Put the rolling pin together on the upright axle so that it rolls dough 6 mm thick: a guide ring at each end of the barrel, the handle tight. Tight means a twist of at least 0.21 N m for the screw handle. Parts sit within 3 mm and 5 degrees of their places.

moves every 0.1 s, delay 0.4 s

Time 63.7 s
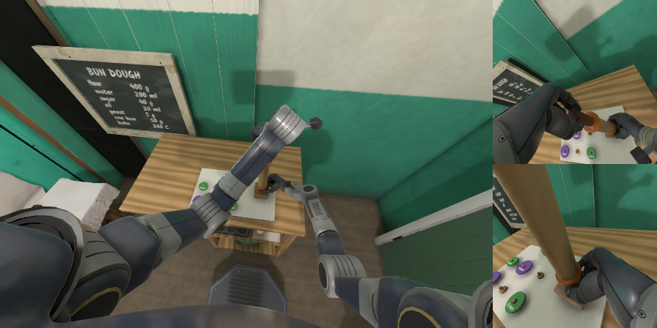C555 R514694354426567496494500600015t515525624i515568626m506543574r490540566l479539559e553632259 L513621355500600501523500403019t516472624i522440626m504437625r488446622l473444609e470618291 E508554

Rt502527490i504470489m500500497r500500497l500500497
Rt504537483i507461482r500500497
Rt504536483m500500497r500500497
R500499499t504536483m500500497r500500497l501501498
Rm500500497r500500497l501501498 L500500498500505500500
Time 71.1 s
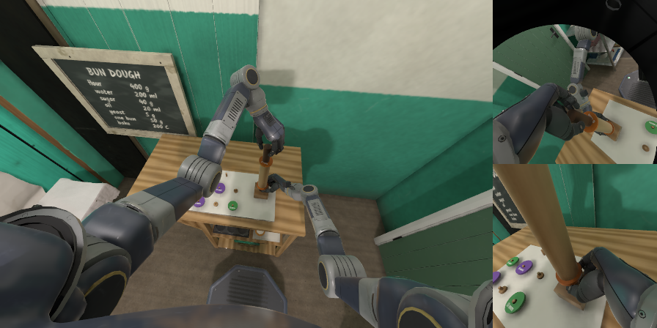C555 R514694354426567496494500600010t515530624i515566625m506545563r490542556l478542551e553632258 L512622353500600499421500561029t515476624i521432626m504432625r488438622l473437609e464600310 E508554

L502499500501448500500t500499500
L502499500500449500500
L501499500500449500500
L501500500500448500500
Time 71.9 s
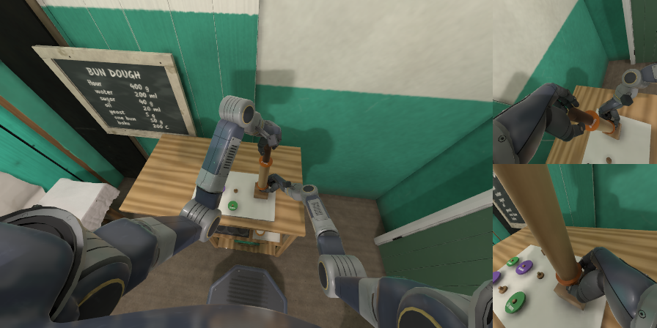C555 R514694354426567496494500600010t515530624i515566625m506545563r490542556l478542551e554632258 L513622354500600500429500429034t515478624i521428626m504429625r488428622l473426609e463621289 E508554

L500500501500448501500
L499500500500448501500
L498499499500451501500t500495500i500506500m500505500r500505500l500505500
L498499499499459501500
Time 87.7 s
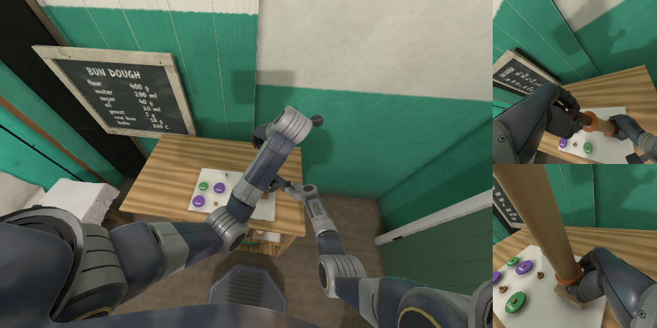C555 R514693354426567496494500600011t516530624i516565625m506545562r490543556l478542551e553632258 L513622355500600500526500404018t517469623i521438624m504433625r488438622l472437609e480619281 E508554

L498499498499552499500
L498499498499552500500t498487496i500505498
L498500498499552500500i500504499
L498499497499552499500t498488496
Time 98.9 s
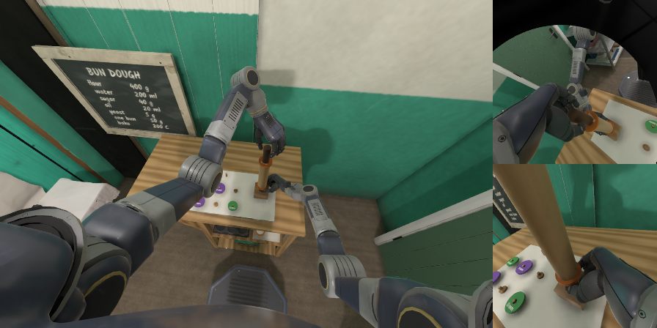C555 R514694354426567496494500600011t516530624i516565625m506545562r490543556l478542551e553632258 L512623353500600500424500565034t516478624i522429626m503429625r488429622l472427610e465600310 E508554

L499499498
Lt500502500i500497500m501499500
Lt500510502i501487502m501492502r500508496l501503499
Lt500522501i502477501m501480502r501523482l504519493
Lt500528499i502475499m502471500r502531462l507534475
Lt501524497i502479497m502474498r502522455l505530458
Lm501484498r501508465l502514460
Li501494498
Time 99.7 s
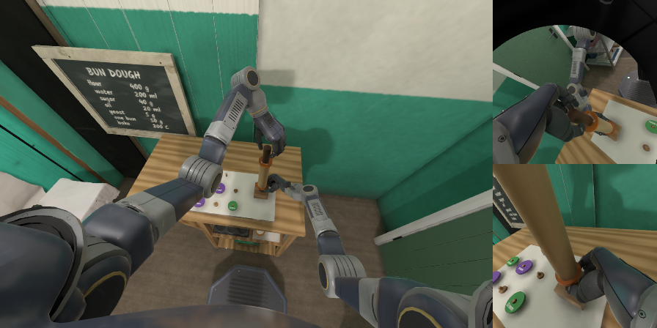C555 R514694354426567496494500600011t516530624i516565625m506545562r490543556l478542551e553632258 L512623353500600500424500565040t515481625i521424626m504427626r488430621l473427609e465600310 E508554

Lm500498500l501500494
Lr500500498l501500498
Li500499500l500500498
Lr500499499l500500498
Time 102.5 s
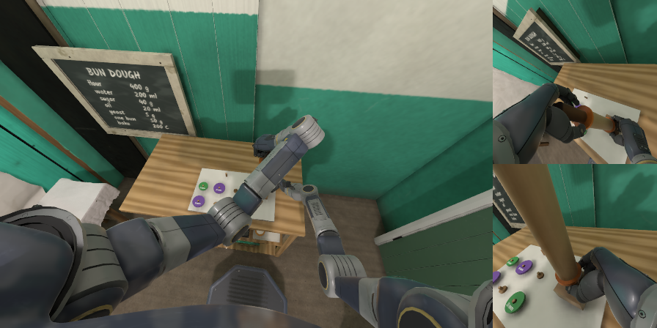C555 R514694354426567496494500600011t516530624i516565625m506545562r490543556l478542551e553632258 L513634354496600497575500434040t515481624i524426625m506426625r490460566l479461559e483614286 E508554

Lt500504500m500499500
Lt501491498i499504499m500504498r500500499
Lt502475491i498509496m500510495r500500497l500500498
Lt504464485i497514494m499516493
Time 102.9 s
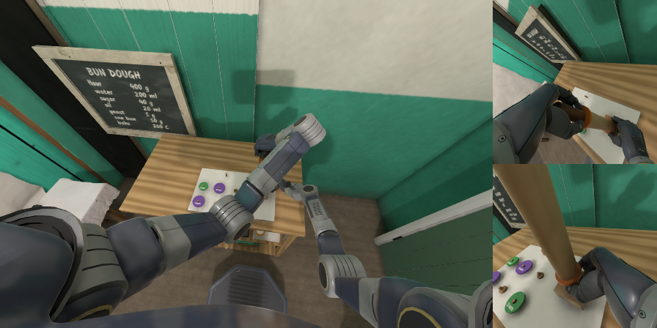C555 R514694354426567496494500600011t516530624i516565625m506545562r490543556l478542551e553632258 L513635355497600496576500435022t515473624i524436625m506435626r490460567l479461559e485612286 E508554

Lt502473490i498512496m499513495r500500497l501500497
L499499499i498513495m500514494r500500497
Ll501499498
Lr500500497l500500498
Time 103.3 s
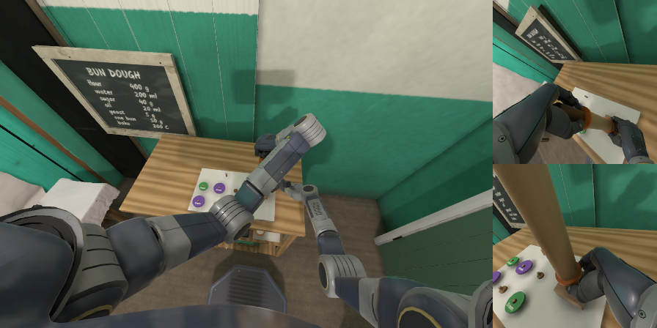C555 R514694354426567496494500600011t516530624i516565625m506545562r490543556l478542551e553632258 L513635355497600496576500435019t516471624i524438625m506436625r490460565l479461558e484612286 E508554

L499499498500504500500i498512496r500500497l500500498
L499499498500514500500
L499499498500523500500r500499497l500499498
L499499497500527500500
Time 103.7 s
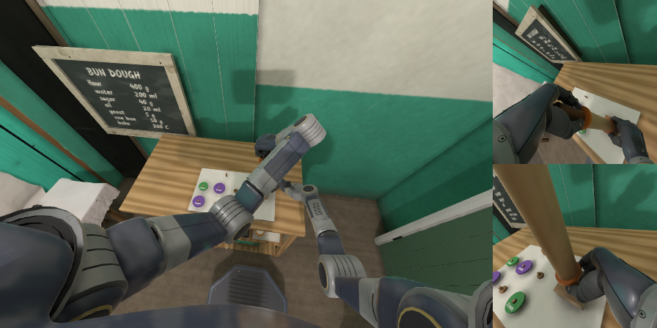C555 R514694354426567496494500600011t516530624i516565625m506545562r490543556l478542551e553632258 L513635355497600496576500435018t516470624i524439625m506436625r490460562l479460555e484612286 E508554

L500499497500528500500
L500499498500527500500t501475491r500499498l500499498
L500499498500527500500
L499499497500527500500
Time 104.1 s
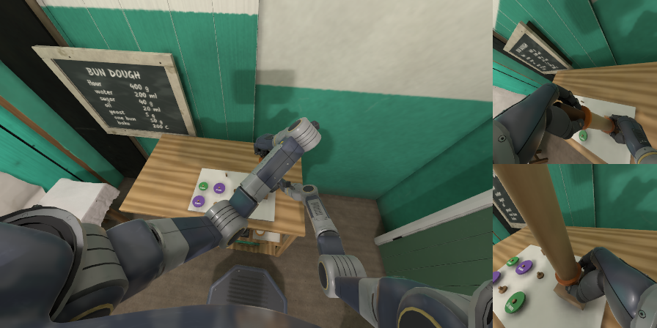C555 R514694354426567496494500600011t516530624i516565625m506545562r490543556l478542551e553632258 L513635355496600497558500419018t516470624i524439625m507436625r490460559l479460553e481616285 E508554

L499499497500527500500
L499499497500527500500r500498499
L499499497500528500500
L499499497500528500500
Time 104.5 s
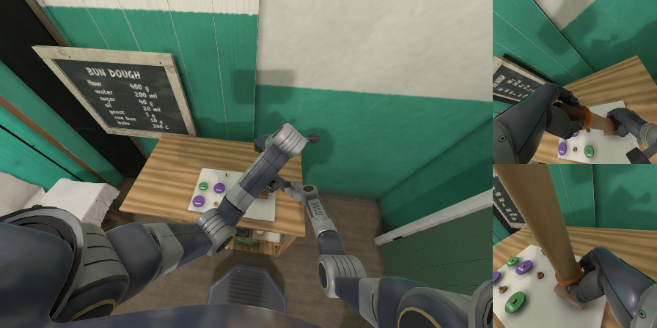C555 R514694354426567496494500600011t516530624i516565625m506545562r490543556l478542551e553632258 L514635354495600499520500402018t516470624i524438625m507436625r490459557l478459551e473622281 E508554

L499499498500524500500t500471489i497514495m499516494
L499499499500513500500t500468487i497516494m499517493
Lt500466485i497517493m499518492
L499499498t500467485
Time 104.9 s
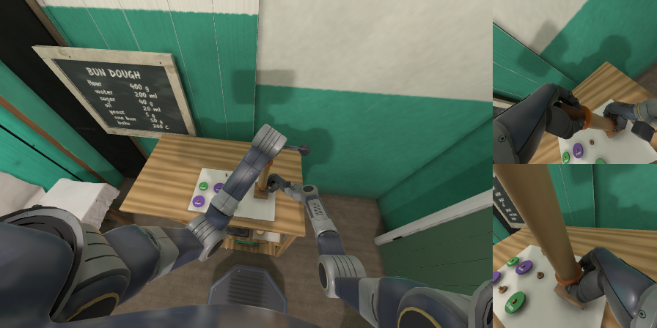C555 R514694354426567496495500600011t516529624i516565625m506545562r490543556l478542551e553632258 L514635354495600502478500402018t517470624i524438625m507436625r490457556l478459551e467626279 E508554

Lt500468486i497516494
L499499498500503500500t499469487i497515495
L499499498500510500500
Rt503536483 L499499498500516500500t499470487i497513495m499517492
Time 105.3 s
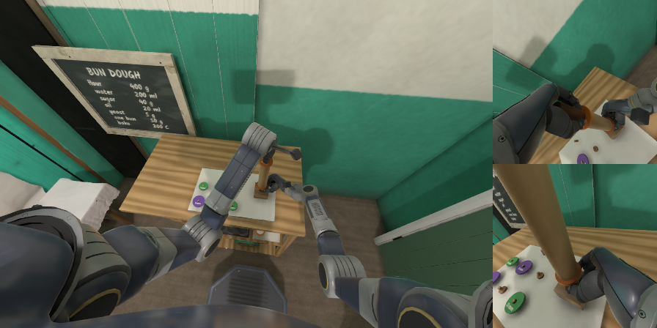C555 R514694354426567496495500600011t517529624i516565625m506545562r490543556l478542551e553632258 L514635354495600502462500407017t517469624i524439625m506436625r490457556l478459551e464627279 E508554

L498499498500518500500t498472488i497512495
L498499498500519500500t498473489m500516493
L498499498500519500500t497474490i497511496
L499499498500519500500
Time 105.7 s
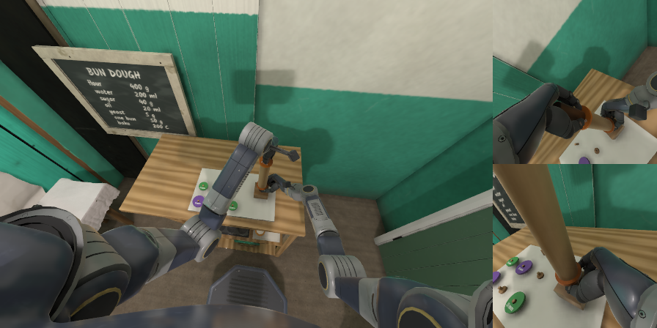C555 R514694354426567496495500600011t517529624i516565625m506545562r490543556l478542551e553632258 L514635353496600503453501412017t517469624i525440625m506436625r490457556l478459551e463627279 E508554

L499499498499519500500t496474490
L498499498500519501500
L498499498500519500500
L499499498500519500500t494475490
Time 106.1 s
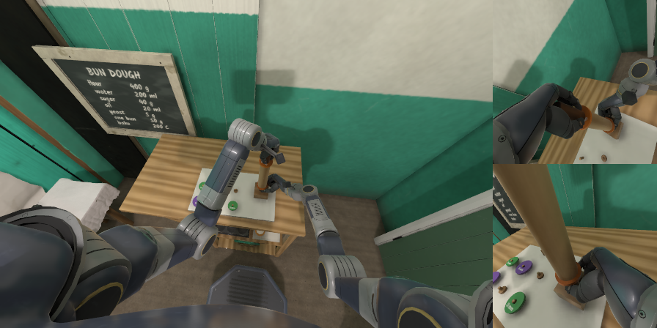C555 R514694354426567496495500600011t517529624i516565625m506545562r490543556l478542551e553632258 L513635353497600504430501428016t518469624i525440625m505436625r490457556l478459551e461627280 E508554

Rt501537483i507464482 L499499498500518500500
L499499498500516500500
L499499499500510500500
hold
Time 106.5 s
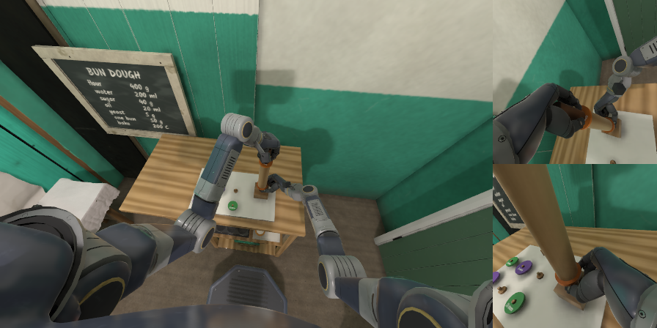C555 R514694354426567497495500600011t517529624i516564625m506545562r490543556l478542551e553632258 L513635353498600505413501451016t519469624i525440625m505436625r490457556l478459551e460626283 E508554

Lt491475490
hold
Rt499526491i504475491 Lt495484494i498508497m501510495
Rt500506499i501494499 Lt498496499i500502499m500503499
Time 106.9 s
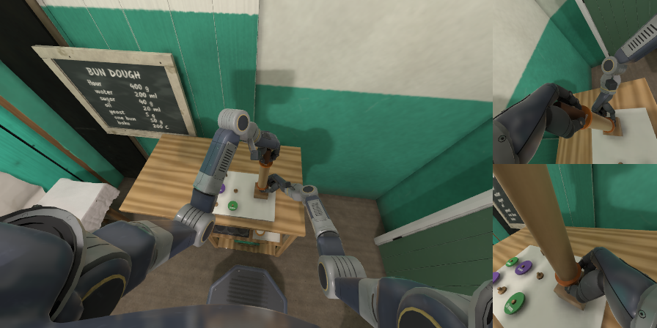C555 R514694354426567497495499600011t517529624i515564625m506545562r490543556l478542551e553632258 L513635353499600505406501467016t519469624i525439625m505436625r490457556l478459551e459624286 E508554

Rt500499500i500501500 Lt500501500i500499500m500499500
Rt500498500i500502500 Lt499502500i500498500m500497500
Rt500497500i500503500 L499499499t499503500i500497500m500496500
Rt500494499i500505500m500500501r500499501l500500501 L498499501t499505500i500493500m500495500r500501501l500500501
R503498499t499487499i500515500m500499505r500498503l500498504 L498496502t497510500i499488500m501491500r500502504l500501504
R512493499t498487499i500515500m500498507r500499503l500499503 L499485501t497508500i499491500m501494500r500501503l501503504
R521489500i500509500m500498507r500499506l501498505 L499474500t497505500r500502506l501502505
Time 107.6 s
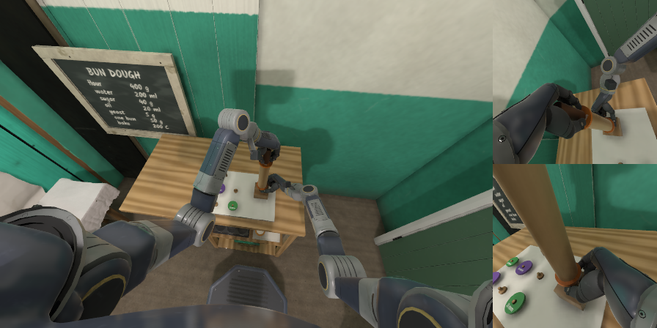C555 R514694354426567496495500600015t517526625i515567625m506545562r490543556l478542551e553632258 L513635353499600505405500467021t520471624i525438625m505434626r490457556l478459551e459624287 E508554

R526487499t499496500m500500506r500499505l501500503 L500468499t498501500r500501504l500500503
R530485498m500500505r500500504l500500503 L500467498r500500504l500500503e511487515
R534485495r500500502l500500502 L500466498t499500500r500500502
R538485492r500500502 L502467495r500500502l500500502
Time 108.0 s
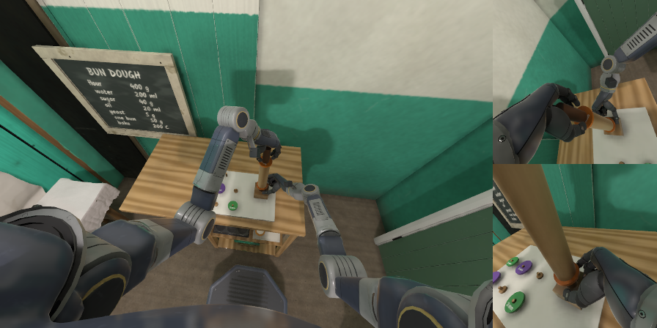C555 R517692354426567496494500600032t516515624i515580625m506544567r490541559l478540554e554632258 L513632354499600505405501468039t518480624i524427625m505426626r490458559l478460554e460623288 E508554

R541484490l501500501 L508471487r500500502
R539485489l501500501 L515478477l501500501
R530488491r500499501 L522488467r500500501
R519492494 L525496463
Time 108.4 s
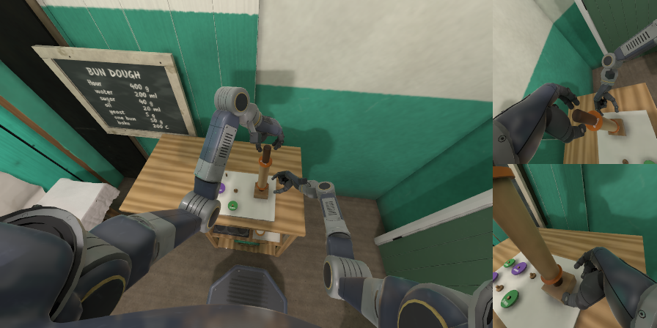C555 R530686354426567496494500600037t515511624i515582625m506543574r490541564l478540557e557632257 L513617354499600505405501468041t516481624i524426625m506425626r490459564l478461558e463618295 E508554

R509496497l500499501 L520500469
L512500480
L505500490
hold
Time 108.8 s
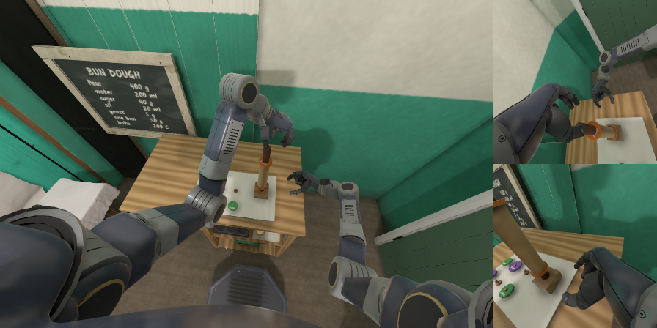C555 R546680350426567496495500600037t515511624i515582625m506543574r490541565l479540559e560632255 L519608345499600505405501468041t515481624i524426625m506425626r490459566l479461559e468615295 E508554

hold
hold
hold
hold
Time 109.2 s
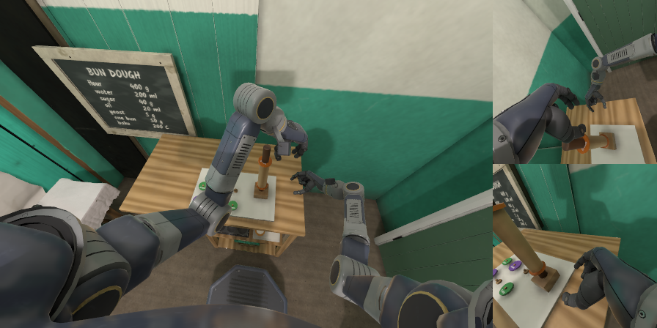C555 R549680350426567496494500600037t515511624i515582625m506543574r490540566l478539560e560632256 L526608336499600505405500468041t515481624i524426625m506425626r490459566l479461559e470617292 E508554

hold
hold
hold
hold
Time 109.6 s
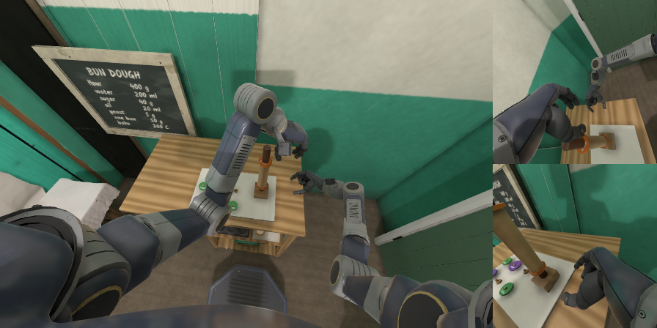C555 R549680349426567496494500600037t515511624i515582625m506543574r490540566l478539560e560632256 L526608335499600505405500468041t515481624i524426625m506425626r490459566l479461559e470617292 E508554

hold
hold
hold
hold
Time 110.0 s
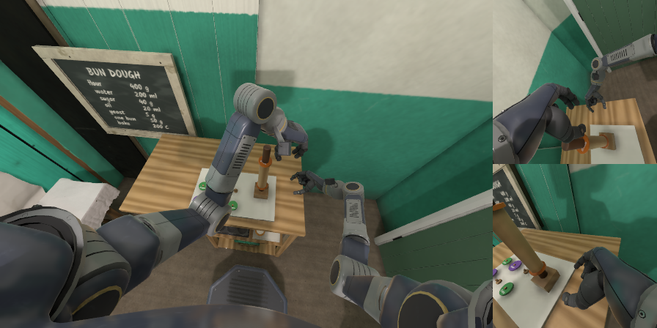C555 R549680349426567496494500600037t515511624i515582625m506543574r490540566l478539560e560632256 L526608336499600505405500468041t515481624i524426625m506425626r490459566l479461559e470617292 E508554

done
